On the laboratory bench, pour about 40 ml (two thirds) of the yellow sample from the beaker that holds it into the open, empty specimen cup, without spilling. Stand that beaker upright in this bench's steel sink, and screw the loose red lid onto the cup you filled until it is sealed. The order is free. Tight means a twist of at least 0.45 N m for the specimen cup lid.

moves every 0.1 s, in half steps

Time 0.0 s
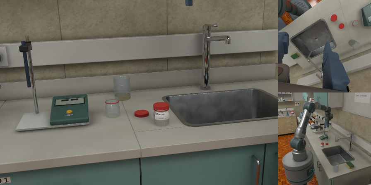C516 R543499512500600499417500556090e612416449

R502498496
R490510495504494500500
R472530494510484501497
R449554491514472501500
R431570490520464501500
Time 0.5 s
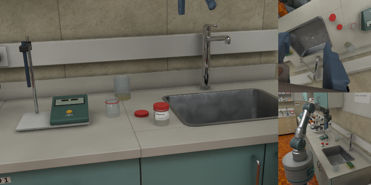C516 R535508511499600507410496543087e608418449

R423578490524460503500
R421580488524458503497
R421580488524458503500
R421582488524458503500
R421582488524458505500
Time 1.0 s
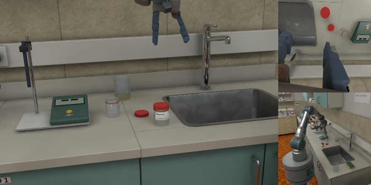C516 R515529509492596525401490507084e594426448

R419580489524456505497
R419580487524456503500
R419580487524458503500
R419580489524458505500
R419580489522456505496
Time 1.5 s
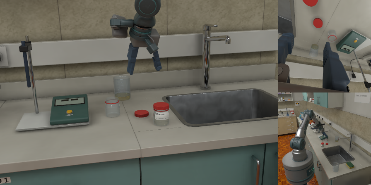C516 R491554506475588541408492461078e579440447

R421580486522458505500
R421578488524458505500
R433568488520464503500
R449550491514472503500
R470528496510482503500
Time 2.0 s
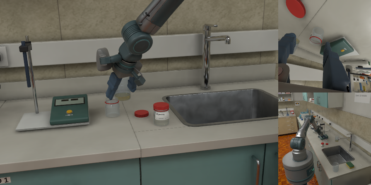C516 R473573503460580544426500433077e567458447

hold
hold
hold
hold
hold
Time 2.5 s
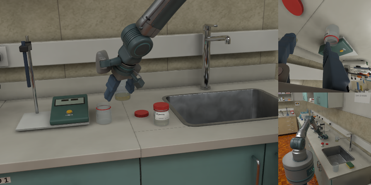C516 R472573503459579545427500432077e566460447

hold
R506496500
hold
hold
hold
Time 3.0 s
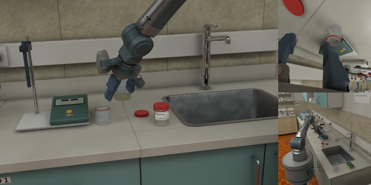C516 R472573503459579545427500432077e566460447

R496486500500490500500
R488474503500480500500
R486468505500474500500
R486470503500472500500
R488472501500474502500
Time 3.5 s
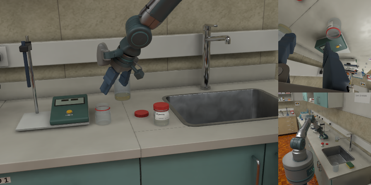C516 R468567504451580535442500419077e569457449

R494478500500476502500
R498482498500476500500
R496486496502476500500
R498488496502478500500
R500490494500476500500
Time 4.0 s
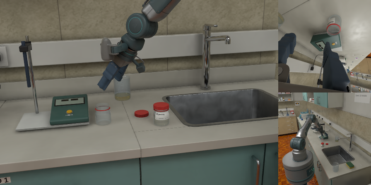C516 R467564503444579524461500408077e571456453

R504492492500472500500
R507496490500468500500
R513504483500462498500
R521512477500456498500
R532526470498450500500
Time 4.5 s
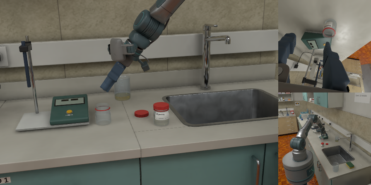C516 R470565499440580503495501400077e574456458

R542538466498448500500
R542538468500454502500
R535532474500466500500
R519516485500482500500
R508504494
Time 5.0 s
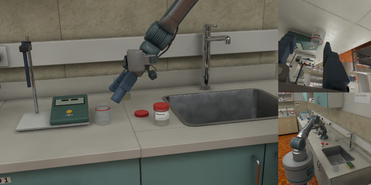C516 R478573493441579485525500403077e576459463

hold
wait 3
R502498496
hold
hold
hold
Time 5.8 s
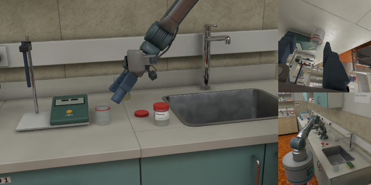C516 R478574493441579485525500403077e576459463

R482514493
R463532488500500498500
R457546484
R459546486
R467540488
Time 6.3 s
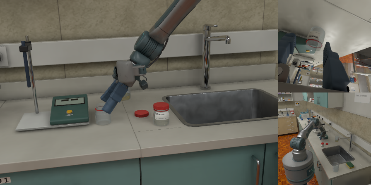C516 R469583490442580484526499403077e570470462

R476532493500500502490
R486518499
R496504502500500502473
R500494504
hold
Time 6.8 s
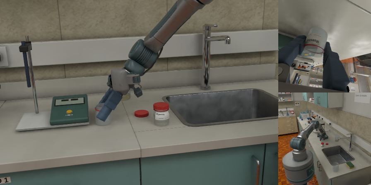C516 R465588490442580484526500403053e568477462

R502498500500502500495
hold
hold
hold
R505472488500502500500
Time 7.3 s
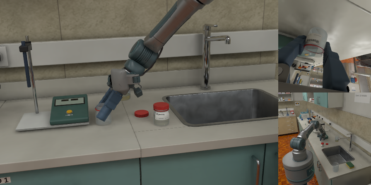C516 R465588490442580485525499403053e568477462

R510450471500506500500
R522456435502512500500
R535484404500518500500
R536504400500520500500
R533516416500518498500
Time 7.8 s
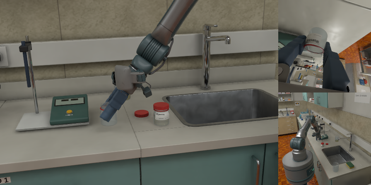C516 R472582470439579494510500401053e569459451

R523532449500512498500
R511540479
R506528496
hold
hold
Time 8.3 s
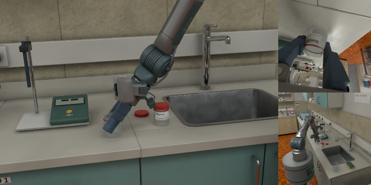C516 R474588466440580496507500400053e566460447

hold
R504500498500500500509
hold
R504500498498500500510
hold
R502496498500500500518
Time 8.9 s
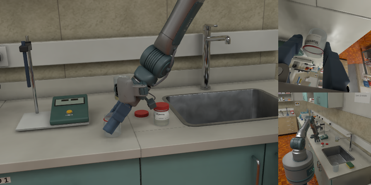C516 R474588466440580496507500400067e566461447

R502496496
R504492492
R514472493
R522446501
R531422516500502502500
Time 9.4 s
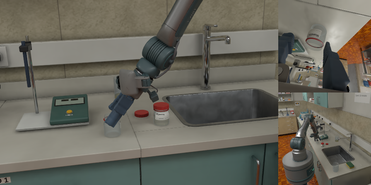C516 R476580466440580496507500400081e569455446

R536416536500504502500
R530442570500508504503
R520476601500512506500
R513492617500512506500
R513490617500512506500
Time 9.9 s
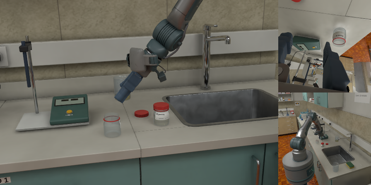C516 R482570490436577502498500400084e577448455

R512488615500514506500
R514490615502514506503
R512490615502514506500
R512490615502514506500
R512488615502514508500
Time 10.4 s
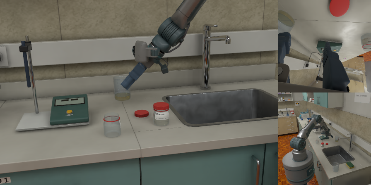C516 R485568522433574510485500401087e582455469

R512490615502514508503
R512490613500514506500
R512490607500514506500
R509490588502512506500
R505492560502508504500
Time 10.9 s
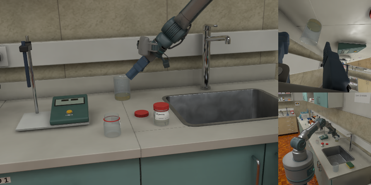C516 R487566551431570518474499403090e587467481

R504494528
hold
hold
hold
hold
R502498498
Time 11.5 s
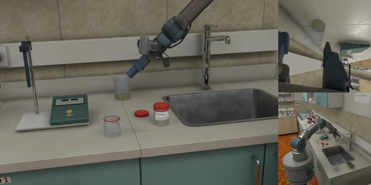C516 R487566553431570519473499404090e587469482

R490508501
R470524508502500500500
R455540513
R451546515502500502500
R455540513
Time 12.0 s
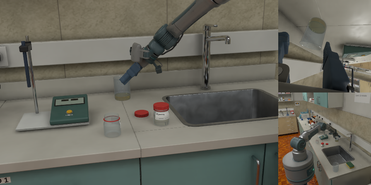C516 R479574556431570519474500404090e583484484

R463532510
R476520507502500502491
R492508502
R502496502502502502472
R504496500
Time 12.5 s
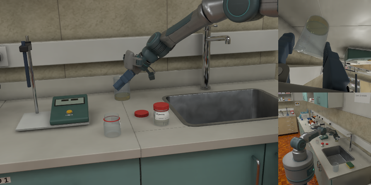C516 R473580559431569520473500404080e581498484

R504496498500500500500
hold
hold
R502496496
hold
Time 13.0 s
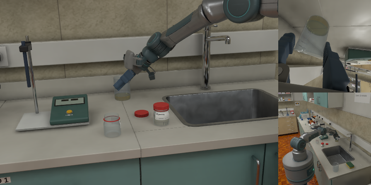C516 R473580559431569520473500404079e581499484

hold
hold
hold
R504496494
R506494492
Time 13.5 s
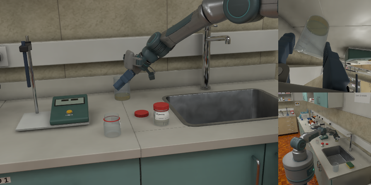C516 R473580559431569520473500404079e581499484

hold
hold
hold
R501468490
R497440482500504500500
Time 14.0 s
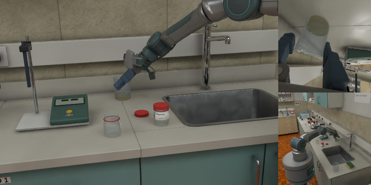C516 R473578559430569519473500404079e581495484

R487422455496512498500
R476426423492518496500
R467434406492522494500
R462446400492524494500
R465454404492524496500
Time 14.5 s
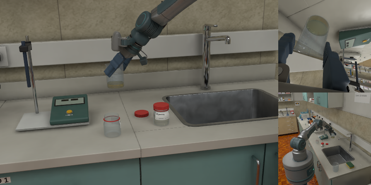C516 R466560540437573526457495410079e575471471

R469458410492522498500
R475464411490522499500
R479470407490522497500
R484476399490524497500
R488482393490526497500
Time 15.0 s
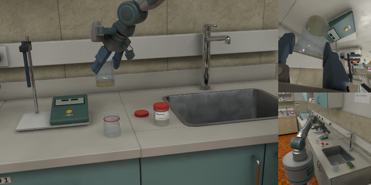C516 R459552514445577533438489422079e571458454

R494490386490526495500
R499500384490526495500
R505506382490526497500
R513514383490524497500
R517520383486526497500
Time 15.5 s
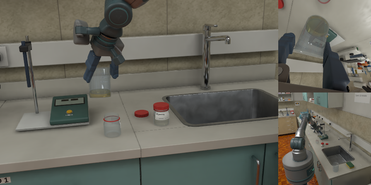C516 R459553483457582537421486440079e567452436

R518526387482528497500
R516532399472530498500
R515536415462534500500
R513534445454532505500
R509530475450528507500
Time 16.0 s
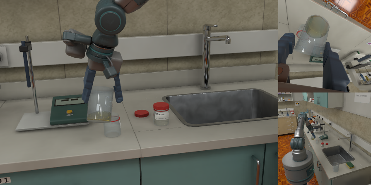C516 R463562457467591524408474471079e564453428

R504526504448526509500
R501522518451524511500
R501516522461518510500
R501508518472512508500
R501502510484506505500
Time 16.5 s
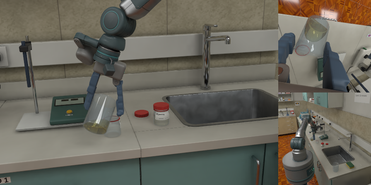C516 R463569460462592494407462502079e565458439

hold
hold
hold
hold
hold
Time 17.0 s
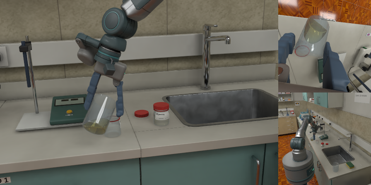C516 R463569460461592492408462504079e565458440

R504498504
R504498506
hold
hold
hold
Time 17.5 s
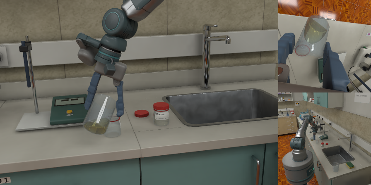C516 R463569461461592492408462504079e565458441

hold
R506498504488500503500
R508498508478502505500
R509498514472502510500
R509498512472500510500
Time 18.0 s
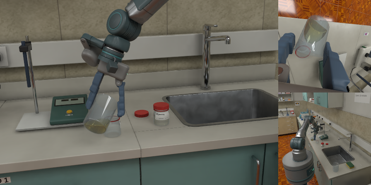C516 R464569462458589481409459510079e566460446

R507496510476498509500
R504494508480500509500
R504492504482500507500
R506494502486500505500
R504494502488500505500
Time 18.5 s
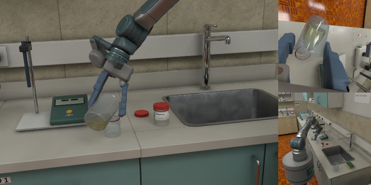C516 R464569464452581465412455518079e567463453

R504494502488500505500
R504494502488500505500
R504494502490500503500
R504494502490500503500
R504494502490500505500
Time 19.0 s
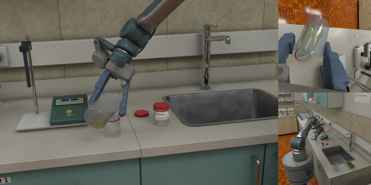C516 R465568465450575457414455522079e568466456

R504496502492500504500
R504496502492500502500
R502494500492500502500
R502494500492500502500
R504496500
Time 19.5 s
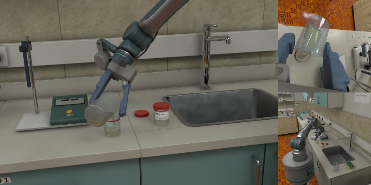C516 R465567466447570452415454526079e568468459

hold
hold
hold
hold
hold
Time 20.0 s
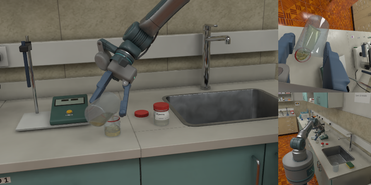C516 R465567466447570452415454526079e569468459

R502498498504500500500
R502498496508500498500
R500500492516500493500
R500502492524500491500
R500502492528500490500
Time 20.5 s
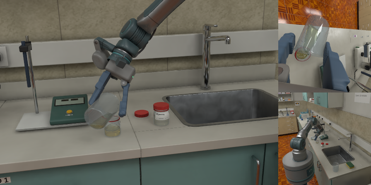C516 R465568465450577460413455521079e568465455

R500502492529500488500
R500502492531500488500
R500500492529500488500
R502496494528500490500
R502494498526500491500
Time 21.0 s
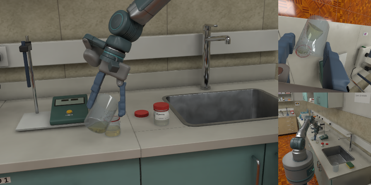C516 R464569463458589481409459510079e566460445

R502496498516500495500
hold
R504496500
hold
hold
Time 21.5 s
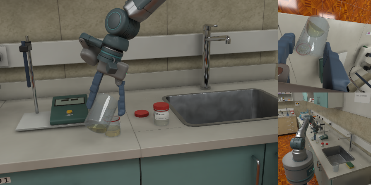C516 R464569463461591489408461506079e565459443

hold
hold
R502496498
hold
hold
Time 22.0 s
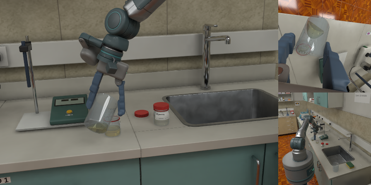C516 R464569463461591489408461506079e565459443

hold
hold
hold
hold
hold
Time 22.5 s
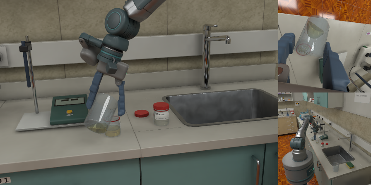C516 R464569463461591489408461506079e565459443

hold
hold
hold
hold
hold
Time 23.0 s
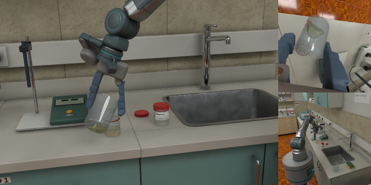C516 R464569463461591489408461506079e565459443

hold
hold
hold
hold
hold
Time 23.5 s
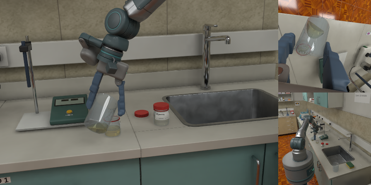C516 R464569463461591489408461506079e565459443

hold
hold
hold
hold
hold
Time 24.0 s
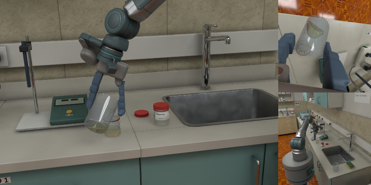C516 R464569463461591489408461506079e565459443

hold
hold
hold
hold
hold
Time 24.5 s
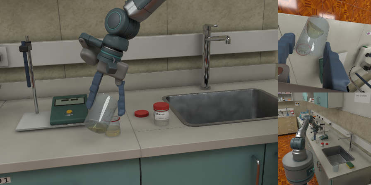C516 R464569463461591489408461506079e565459443

hold
hold
hold
hold
hold
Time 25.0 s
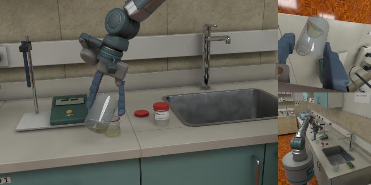C516 R464569463461591489408461506079e565459443

hold
hold
hold
hold
hold
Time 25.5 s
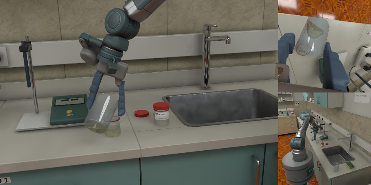C516 R464569463461591489408461506079e565459443

R502492496512502493500
R500486492523504489500
R495478486535506484500
R495476486545508481500
R497472490551508479500
